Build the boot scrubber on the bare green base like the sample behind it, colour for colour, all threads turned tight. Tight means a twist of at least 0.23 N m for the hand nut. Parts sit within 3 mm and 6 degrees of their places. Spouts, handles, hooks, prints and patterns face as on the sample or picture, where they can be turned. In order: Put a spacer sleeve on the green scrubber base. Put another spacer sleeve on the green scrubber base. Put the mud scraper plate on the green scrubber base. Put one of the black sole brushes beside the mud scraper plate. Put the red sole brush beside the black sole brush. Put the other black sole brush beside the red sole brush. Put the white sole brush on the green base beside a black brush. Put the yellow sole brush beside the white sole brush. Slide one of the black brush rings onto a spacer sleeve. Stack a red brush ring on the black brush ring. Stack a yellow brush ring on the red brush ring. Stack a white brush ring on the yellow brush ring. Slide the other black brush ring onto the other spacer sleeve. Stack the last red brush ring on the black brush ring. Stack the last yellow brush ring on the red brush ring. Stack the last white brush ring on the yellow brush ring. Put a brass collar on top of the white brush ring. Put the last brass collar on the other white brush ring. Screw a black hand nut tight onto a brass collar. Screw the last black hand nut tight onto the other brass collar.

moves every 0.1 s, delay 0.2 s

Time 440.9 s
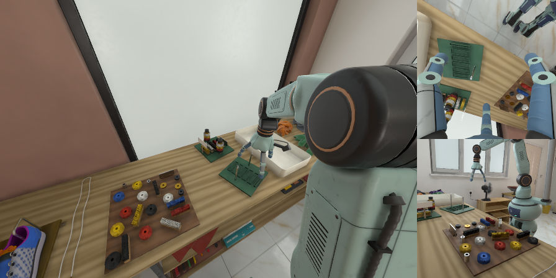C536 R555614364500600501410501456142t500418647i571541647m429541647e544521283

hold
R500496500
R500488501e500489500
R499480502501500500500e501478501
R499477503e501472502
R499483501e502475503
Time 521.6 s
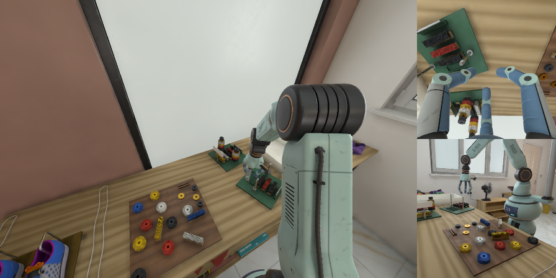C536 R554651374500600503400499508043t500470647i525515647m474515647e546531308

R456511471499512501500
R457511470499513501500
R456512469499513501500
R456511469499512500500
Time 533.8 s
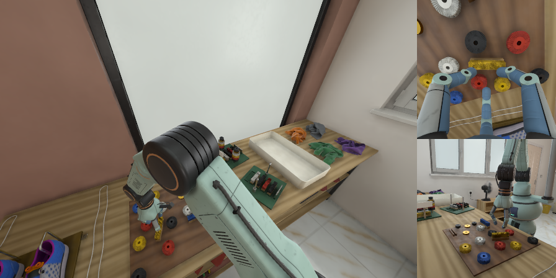C536 R439673327501600500458500409043t500471647i526515647m474515647e489546297

R501500500
hold
hold
hold
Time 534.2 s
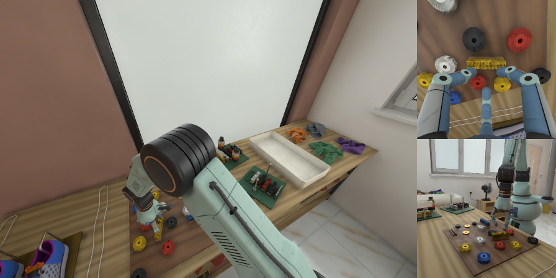C536 R438674326500600500457500410043t500471647i526515647m474515647e488547297

R504507500
R508515500500501500500
R509521500
R508523500500501500500t500505500i496498500m504498500
R505521500
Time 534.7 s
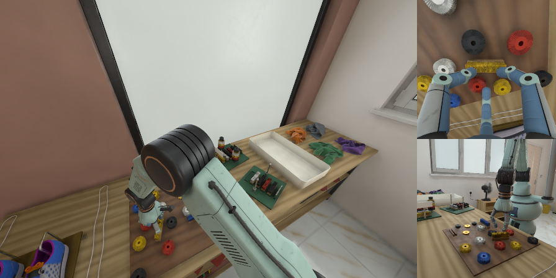C536 R439677326500600500457500410043t500471647i526515647m474515647e487548298

R502515500t500510500i491495500m509495500
R500508500t500505500i496498500m505497500
R500504500t500506500i496497500m505497500
Rt500502499i498499499m503498499
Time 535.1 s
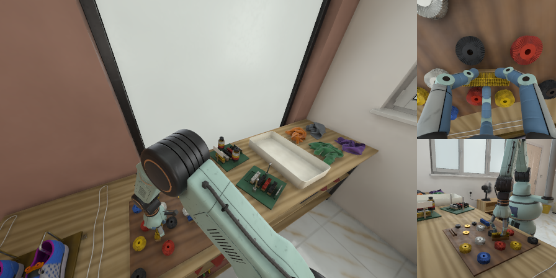C536 R442686326500600500456500410033t500476647i522513647m478513647e485553301

R500501500t500505498i494497498m507496497
Rt500508496i490495495m512493494
Rt500509496i489495495m513492493
Ri491497496
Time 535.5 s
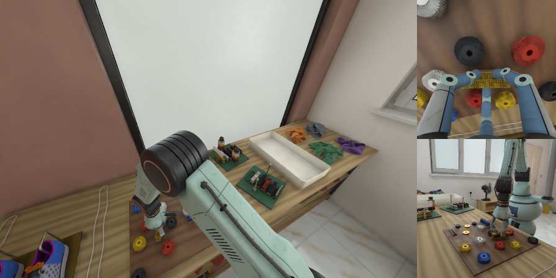C536 R442687326500600500456500410026t500480647i518510646m480512647e484553301

Rt500507497i492500497m511492494
R500498500i493501498m511491494
R501489501
R505479504500501500500
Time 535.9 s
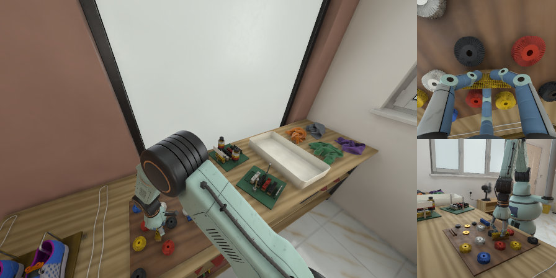C536 R442687326500600500456500410022t500482646i516507645m481512647e484553301

R517474511500503500500
R531474519500506500500t500506498i493502498m511490494
R539480525500507500500
R544487529500508499500
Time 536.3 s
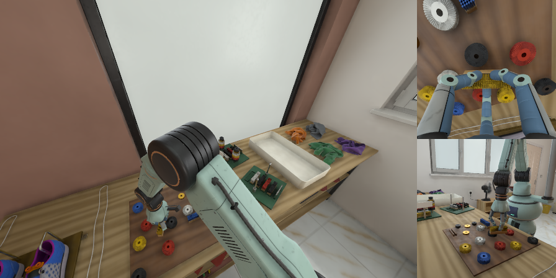C536 R447678330500600500453500412022t500482645i515507645m480512647e489548300

R545493529500509499500t500506497i493497497m513493494
R546495529500509500500
R546496530500508500500
R547497530500508499500
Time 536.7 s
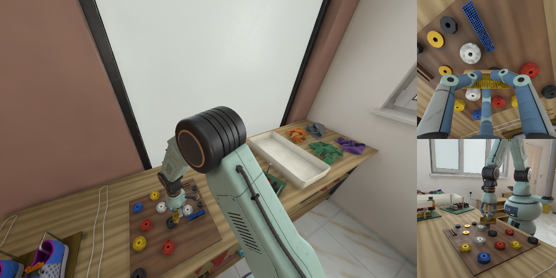C536 R466672342500600500442500418022t500483646i515507645m480512647e501541304

R546497530500509499500
R546497529500509499500i493500497m512491494
R546497529500509499500
R545497529500508500500
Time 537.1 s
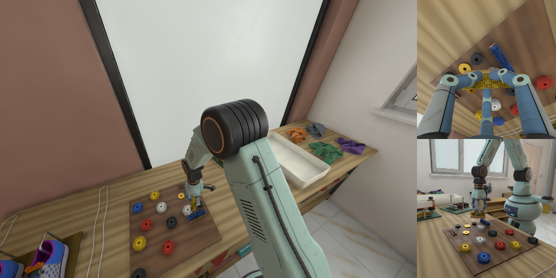C536 R486671355500600500432499426021t500483645i515506644m481513647e512539310

R546497530501508500500
R546497530501509499500i493501498m512491494
R546497530500509499500
R545497529500508499500
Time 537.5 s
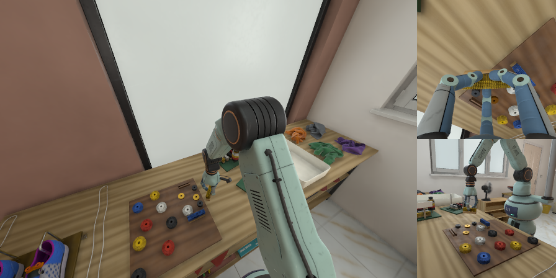C536 R507670368499600500423499436021t500483645i514506644m480512647e523540316

R546497530501508500500
R546497529501508500500
R547497530500509499500i492502497m512490494
R545497529500509499500
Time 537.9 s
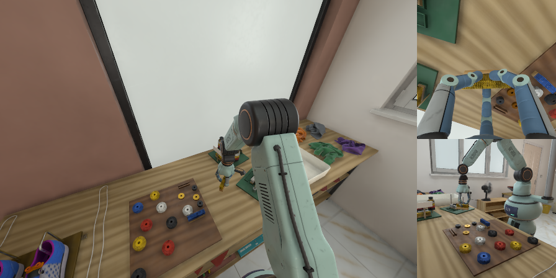C536 R527668381499600500416499446021t500483645i514506644m480512647e533542321

R545497530500509499500
R546498530500509500500
R545499529501508500500i495498498m513493494
R546499529501508499500
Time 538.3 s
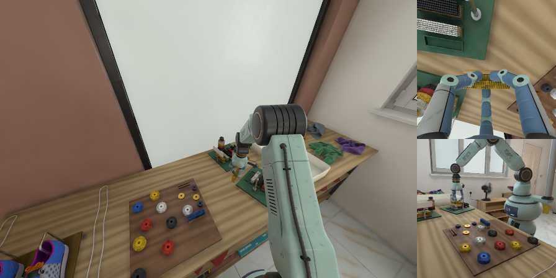C536 R547667394500600499409499458021t500483645i513507644m479511647e543548328

R544501528500508499500
R539505525500507500500
R525511516501505500500
R510515507i493500497m512491494
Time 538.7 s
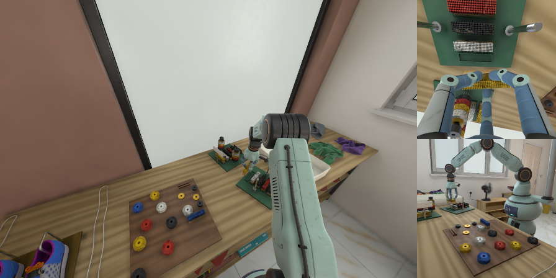C536 R566667406500600499405499469021t500483645i514506644m480512647e553556334

R502510502
hold
hold
hold
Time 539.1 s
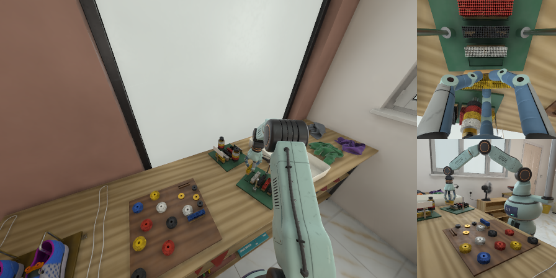C536 R571672409500600500404500472021t500483645i514505644m480512647e557563338

hold
R500509499497501497500
R501518498494503495500i493501498
R501522497494503495500
R501519498496502496500
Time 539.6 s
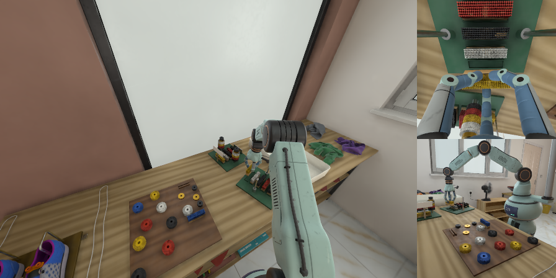C536 R571674409503600497404502473021t500483645i514505644m480512647e556564339

R501514499498501498500i493501498m511490495
R500510500
R500506502
R500504503i495499498m514493494
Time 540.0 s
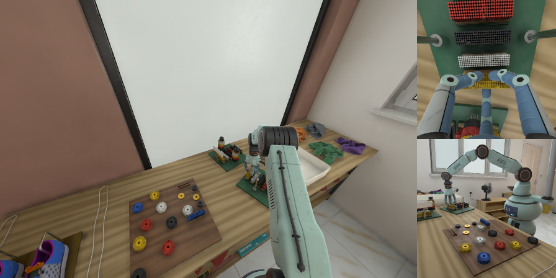C536 R572682408507599491403504476021t500483645i514506644m479512647e555571342

R501504500504500503500
R502505497508500505500
R502505496509500505500
R501504496507500504500
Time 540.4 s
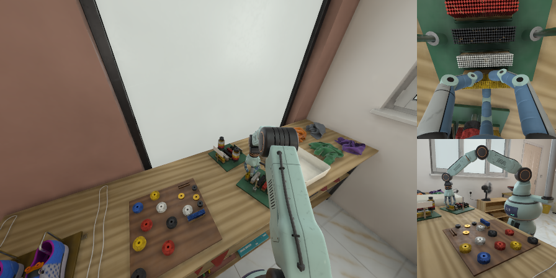C536 R572684408504600495403503476020t500484645i514505644m480512647e556572342

R501502498504500502500
hold
Ri494501497m512491494
hold
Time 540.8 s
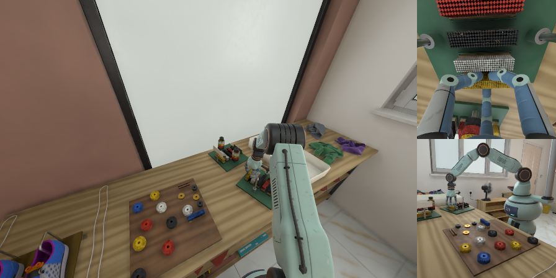C536 R572685407500600504403500476020t500484645i514505644m480512647e558568340

Rt500503499i495501499m509493496
R500500500t500501500i498500500m503498499
Rt500499500i501500500m499501500
R499499501t500497500i503502500m497502500
R499497501t500495500i504503500m497502500
R498489500t500496500
R495480497t500497500i503502501m499500500
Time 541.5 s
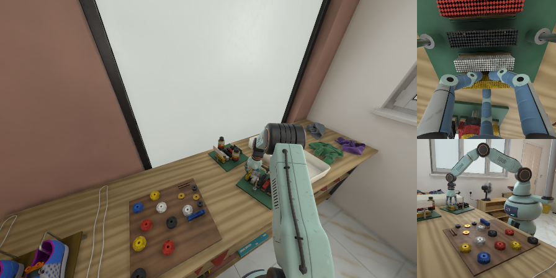C536 R572685407499600504403500476024t500482645i515505644m478513647e558568340

R483476489m501500500
R469476481t500493501i507505502m497502500
R460483475499499500500t500486501i512509502m492505499
R456491473i512509501m492504499
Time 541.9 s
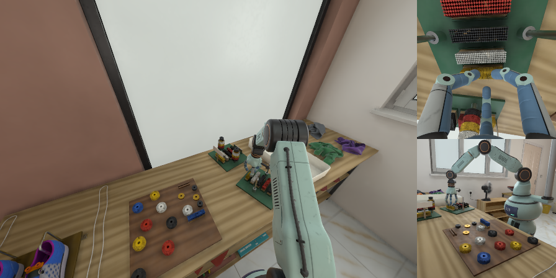C536 R569678405499600504403501476031t500478645i519508644m476514647e556561337

R455498472i508506501
R454500472499500500500t500497500i504503500
R455501473
R454502472499499500500i501501500
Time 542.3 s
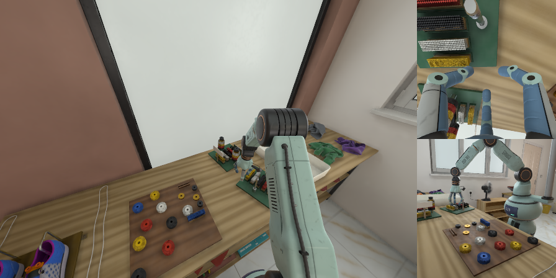C536 R550673394500600504403501475054t500465646i530517646m469518647e546550330

R454502472
R455501472
R455501472499500500500
R455501472
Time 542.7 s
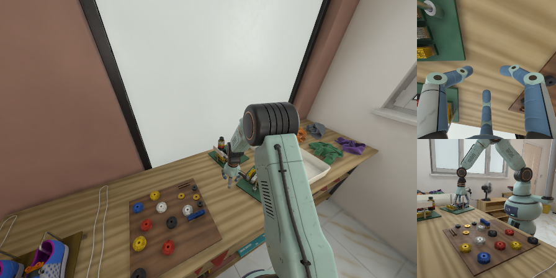C536 R530674382500600503403501475057t500464646i532518646m468518646e535545325

R454502472499499500500
R454502472
R455502472499500501500
R454502471
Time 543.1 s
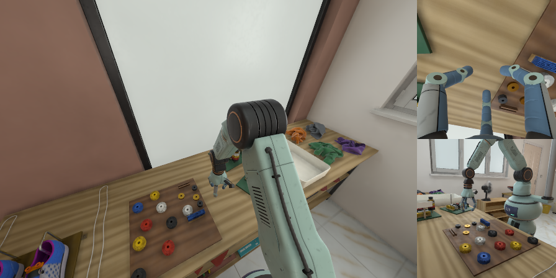C536 R510674370501600503403501474057t500464646i532518646m468518646e524542319

R455502473499499500500
R455502473
R454502472
R455502472499500501500
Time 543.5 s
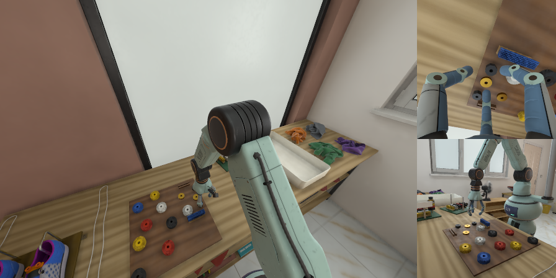C536 R490675357501600502404501473057t500464646i532518646m468518646e514541314

R454502472
R455502472499499501500
R457503473
R461505476
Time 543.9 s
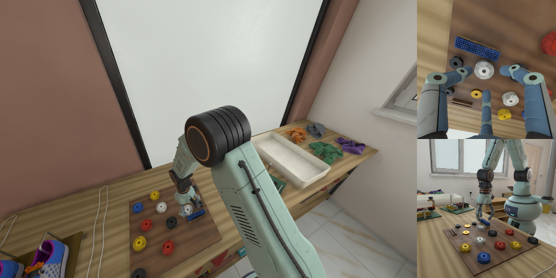C536 R470676345500600501404501473057t500464646i532518646m468518646e503543308

R474509484
R487511492
R495507498
R499502500
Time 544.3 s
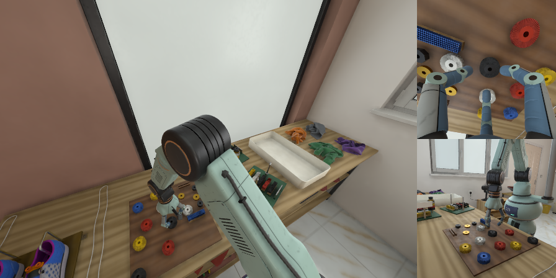C536 R454678335500600500404500472057t500464646i532518646m468518646e494546304

hold
hold
hold
R501511500
R501522499
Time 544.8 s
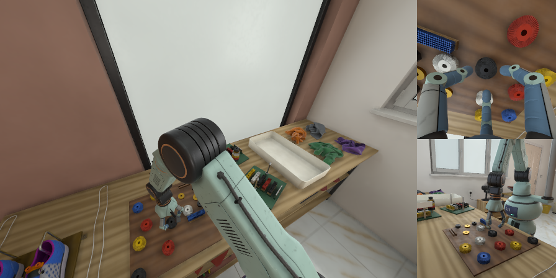C536 R453680334500600500404500472057t500464646i532518646m468518646e493547304

R500524499t500503500i496498499m505497499
R500521500t500504500i496498500m504498500
R500512500t500504500m504498500
R500505500t500504501i500500501m498501501
